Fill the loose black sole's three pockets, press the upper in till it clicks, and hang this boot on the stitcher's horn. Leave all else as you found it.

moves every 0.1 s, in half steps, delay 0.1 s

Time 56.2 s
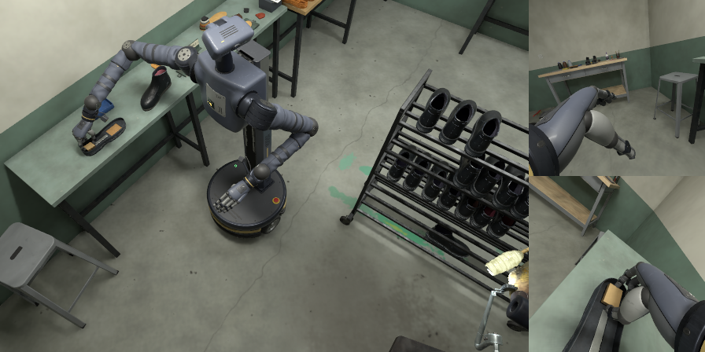C558 R284848511493599488440486421024t515520624i515573625m506545565r490542558l479541552e344776598 L454855439436576492542544579096t515512623i521394624m504394625r487393622l472396602e553819516

hold
Rt501505500i501494499r500501499
Rt500502500i500498500r500500499
Rt500499500i500501500r500499500
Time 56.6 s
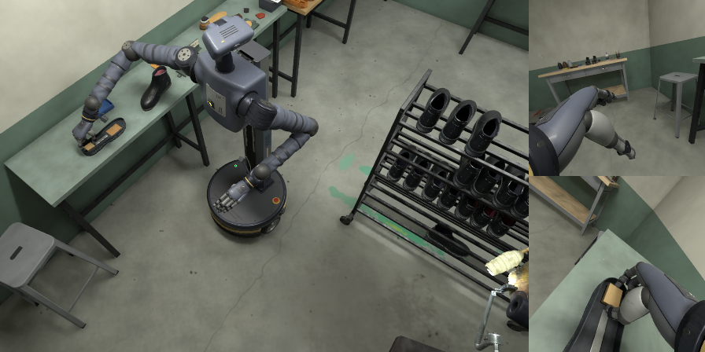C558 R284849511493599488439486422024t515520624i515573625m506545565r490542558l479541552e344776598 L454855439436576492542544579096t515512623i521394624m504394625r487393622l472396602e553819516

Rt500498500i500502500r500500501
Rt500497500i500502500
hold
Ri500501500
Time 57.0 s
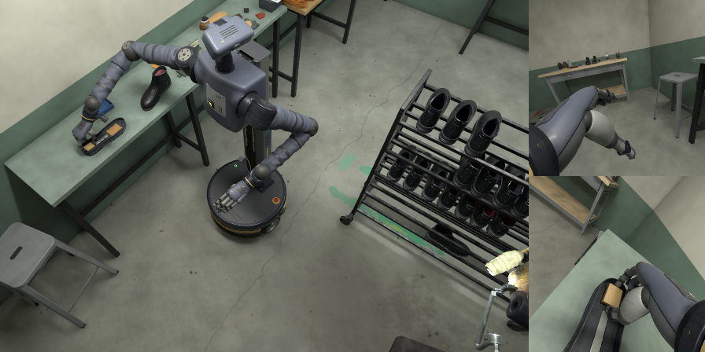C558 R284849511493599488439486422027t515518624i515575625m506545565r490542558l479541552e344776598 L454856439436576492542544579096t515512623i521394624m504394625r487393622l472396602e553819516

Rt500498500
hold
Rt500498500i500501500
Rt500498500
Ri500502500
Rt500498500
R500498500t500498500
R500490500t500497500
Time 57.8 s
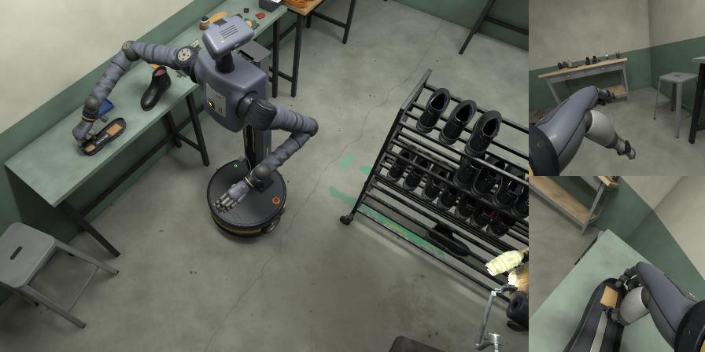C558 R284849511493599488439486422028t515517624i515576625m506545565r490542558l479541552e344776598 L454855439436576492542544579096t515512623i521394624m504394625r487393622l472396602e553819516

R502478502
R506460511500496500500t500501500
R514448523500490500500m500499504r500499503l500499503
R534450548502476498500m500500506r500499505l500499504
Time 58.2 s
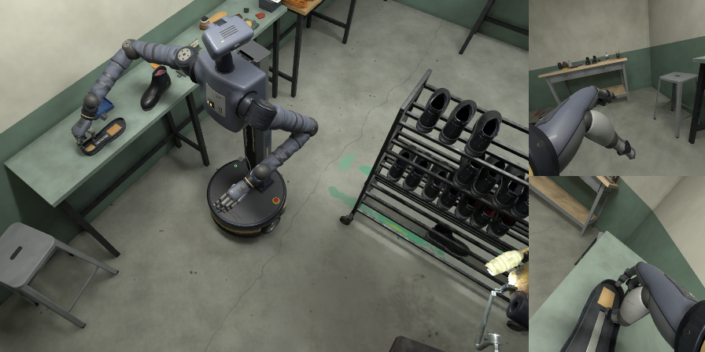C558 R284844512493599488440486421031t514515624i515577625m506545565r490542558l479541552e345775600 L454856439436576492542544579096t515512623i521394624m504394625r487393622l472396602e553819516

R553462574503460496500m500499507l500499503
R564470590504448499500m500500506r500499504l500500502
R567472594504444499500r500500502l500500502
R569474597504442499500r500500502
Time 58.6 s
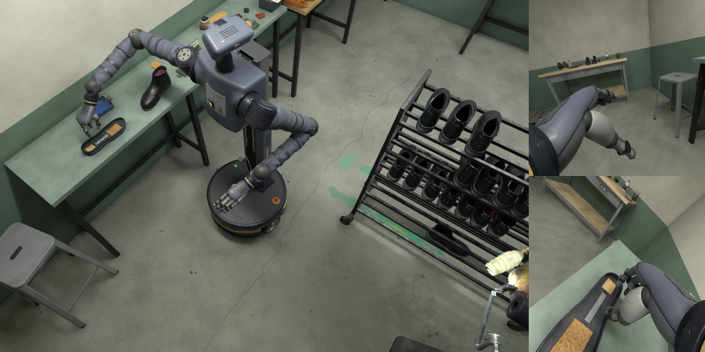C558 R294835526496599489462488408029t515517624i515577625m506543572r490541563l478539556e352769613 L454855439436576492542544579096t515512623i521394624m504394625r487393622l472396602e553819516

R571474597504442499500m500500501r500500502
R571474595504442499500l501500502
R571476597504442499500
R571476597504442499500
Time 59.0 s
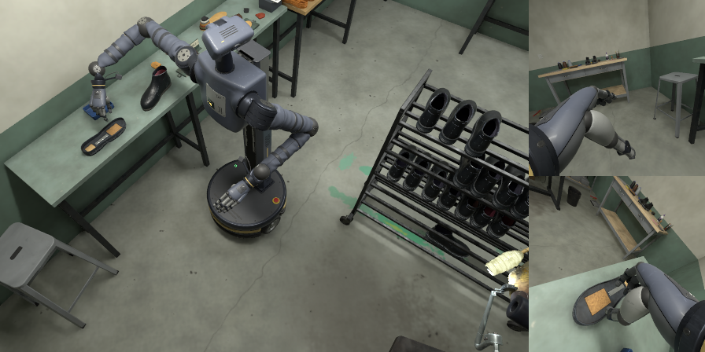C558 R309829547500600491503491400029t515517624i515577625m506544574r490540566l478539558e362762625 L454855439436576492542544579096t515512623i521394624m504394625r487393622l472396602e553819516

R571476597506442499500e541488533
R569474597506442501500
R569474599504444501500
R571476599504444501500
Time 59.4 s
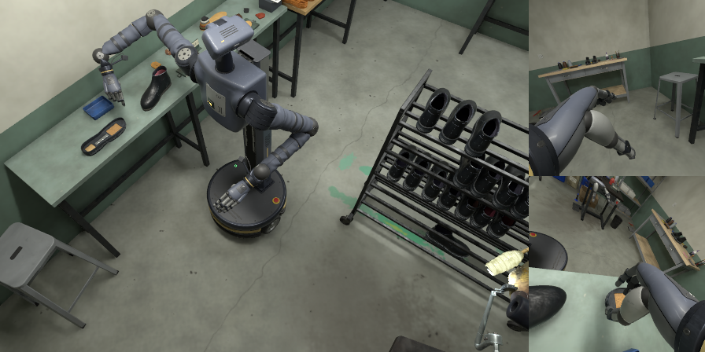C558 R324824568502600495544495410029t515517624i515577625m506544574r490540566l479539559e372758633 L454855439436576492542544579096t515512623i521394624m504394625r487393622l472396602e553819515

R571476597506444501500
R569478595506444501500
R564482590504448501500
R554490576504456501500
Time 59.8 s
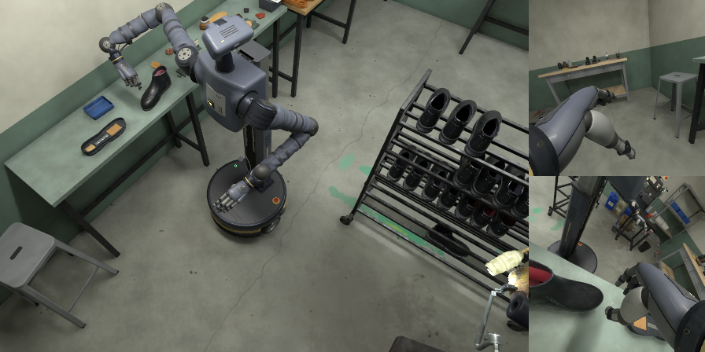C558 R339819588501600498576498435029t515517624i515577625m506544574r490540566l479539559e383754639 L454856439436576492542544579096t515512623i521394624m504394625r487393622l472396602e553819515

R543498560504464501500
R528506539502478500500
R513510520502490500500
R505510507502494500500
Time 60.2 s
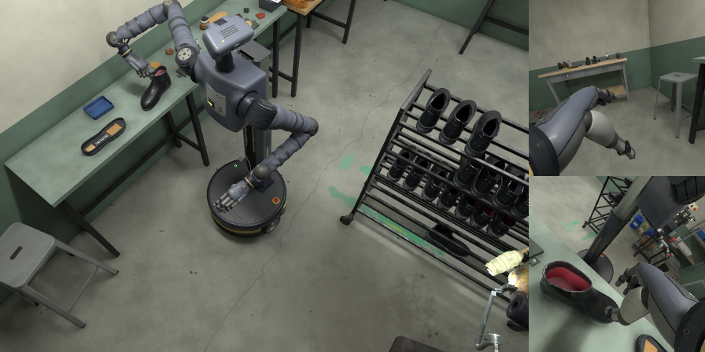C558 R348818601500600499590500457029t515517624i515577625m506544574r490540566l479539559e391751642 L454855439436576492542544579096t515512623i521394624m504394625r487393622l472396602e553819515

R502506502
hold
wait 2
Rt500497501i500504501m500500504r500500501
Rt500488502i502514502m499504522r500496511l501498506
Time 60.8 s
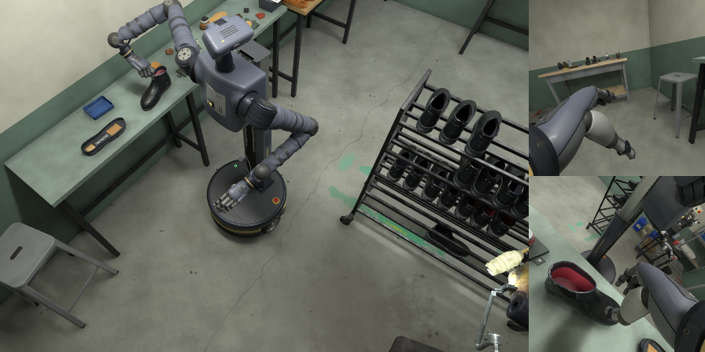C558 R349819603500600500591500459029t515517624i515577625m506544574r490540566l479539559e392750642 L454855439436576492542544579096t515512623i521394624m504394625r487393622l472396602e553819515

Rt500478501i504522500m498527543r498512540l501500526
Rt501476498i505521498m498552545r497546554l497523546
Rt501482497i504515497m499553528r497565542l491556540
Rm500539509r499556516l491559520
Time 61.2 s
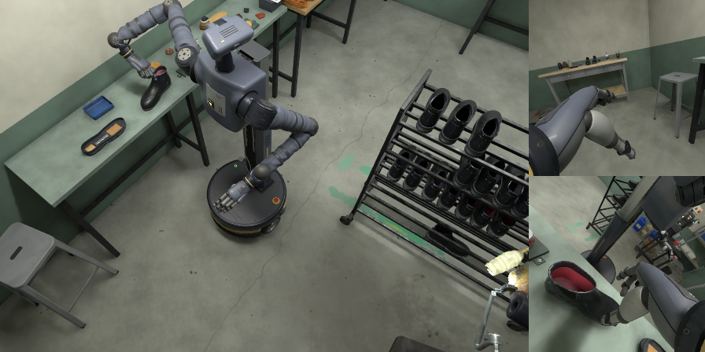C558 R349819603500600500591500459070t515497625i519598626m504566617r489549606l480539586e391750642 L454855439436576492542544579096t515512623i521394624m504394625r487393622l472396602e553819515

Rt500496499m500519500r501524500l496544498
Rr500511498l500517494
Rm500503500l501508496
R500502500t500502501i500499501m500499500r500502499l500503498
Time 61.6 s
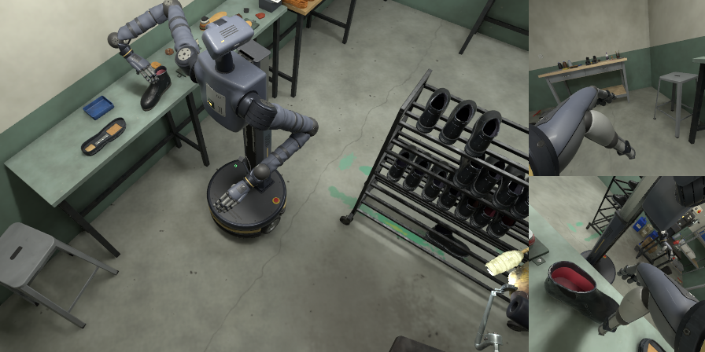C558 R349819603500600500591500459096t515487623i521605624m504606625r488603622l472600605e391750642 L454855439436576492542544579096t515512623i521394624m504394625r487393622l472396602e553819515

R500512500
R500526500
R500544500
R500562500
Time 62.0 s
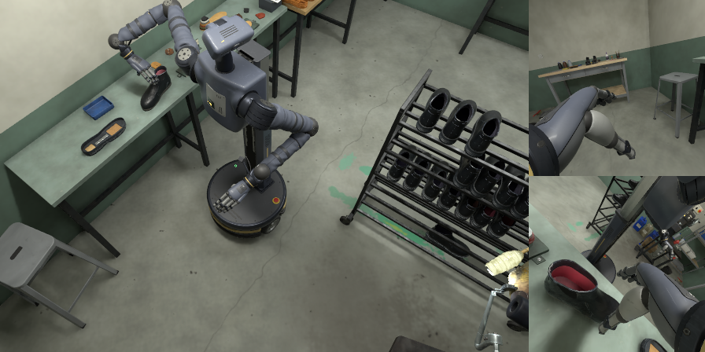C558 R349822603500600500591500459096t515489623i521603625m504605625r488605621l472600605e391751642 L454855439436576492542544579096t515512623i521394624m504394625r487393622l472396602e553819515

R500580500
R500586500
R500578502
R500560502
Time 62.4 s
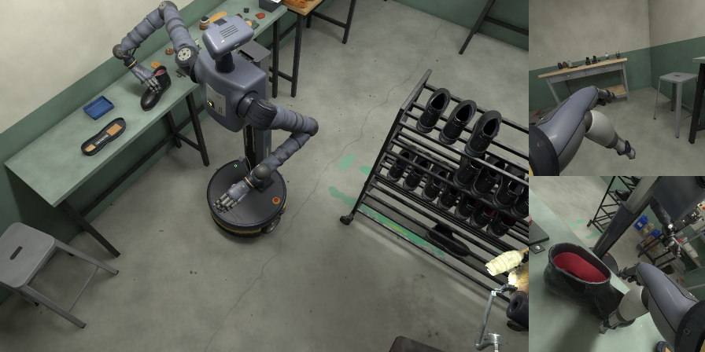C558 R349838602500600500591500459096t515490624i521602625m504605625r488605621l472600605e385753640 L454855439436576492542544579096t515512623i521394624m504394625r487393622l472396602e553819515

R500538500
R502522498
hold
hold
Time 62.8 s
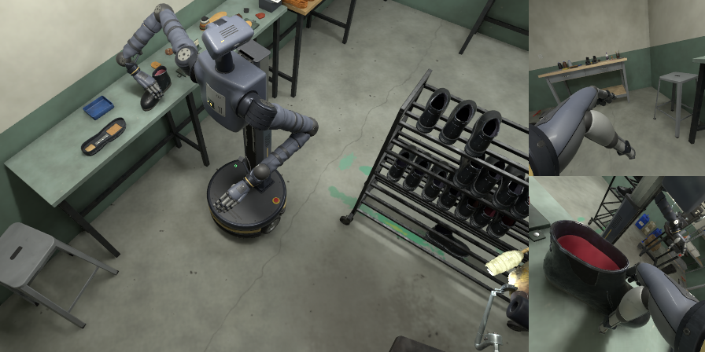C558 R349847603500600500591500459096t515490624i521602625m504605625r488605621l472600605e381755638 L454855439436576492542544579096t515512623i521394624m504394625r487393622l472396602e553819515

Rt500504501i501500500m500497500r500496500l500497502
Rt500513501i500491500m500489500r500488500l500489504
Rt500513501i500490500m500488500r500487500l500489504
Ri500491499m500488500r500487500
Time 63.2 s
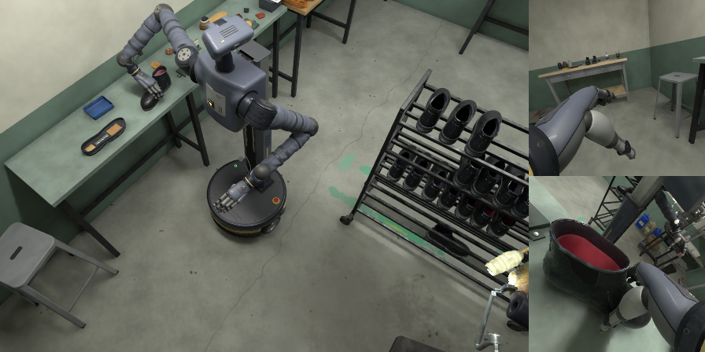C558 R349848603500600500591500459087t515496624i521596626m504598625r488597621l472593608e381755638 L454855439436576492542544579096t515512623i521394624m504394625r487393622l472396602e553819515

R500500500t500494500i500491499m500488500r500498500l500489501
Ri500489500m500501500r500500501l500498501
Ri500488500m500504500
Rt500503501i500498500m500498500r500499500l500501500
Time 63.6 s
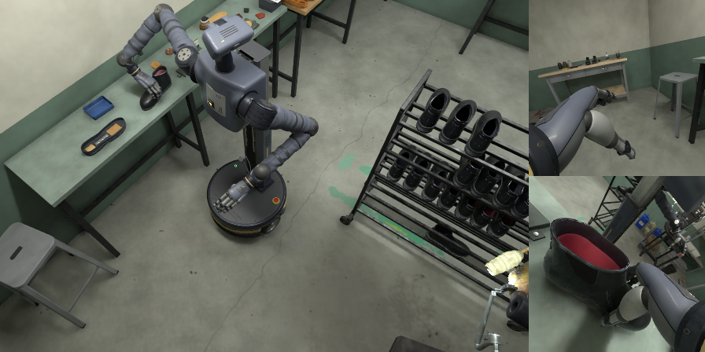C558 R349848603500600500591500459076t515495625i521586625m504588625r488592621l472584610e381755638 L454855439436576492542544579096t515512623i521394624m504394625r487393622l472396602e553819515

Rt501532502i500487499m500487499r500497500l501500500
Rt503558495i500477495m500480497r500494500l500499500
Rt504566487i499468492m500482496r500491500l500498500
Rt504560487i499464491m500482496r500491500l500498500
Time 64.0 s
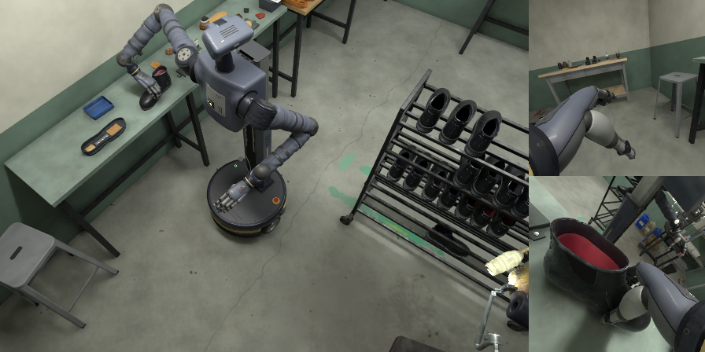C558 R349848603500600500591500459066t515503627i521583625m504585625r488590622l473586610e381755638 L454855439436576492542544579096t515512623i521394624m504394625r487393622l472396602e553819515

Rt504559484i499462489m501479495r500491499l500498500
Rl500499500
Rr501492499l500498500
hold
